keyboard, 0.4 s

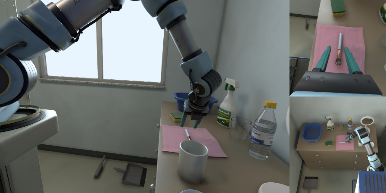R 202 249 559, 6 82 56, 99 1 -12, 44. Camera 328, 1 23 97, 100 -4 0

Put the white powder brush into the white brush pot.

> d2 f2 s1 e1
